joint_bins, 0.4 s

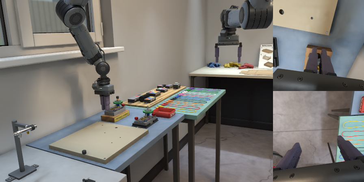R joints 16 -5 -17 81 -1 -98 18, 507 -95 1099, 0 0 -100, 0 100 0, 94. L joints -11 42 -14 66 -45 -32 46, 255 486 885, 0 0 -100, 14 99 0, 11. Torso joints 763. Base. Camera -828 -188 1239, 89 40 -21, 40 -91 -6

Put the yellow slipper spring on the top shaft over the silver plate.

128 128 128 128 128 128 128 255 126 117 128 172 112 90 162 0 128 128 128 128
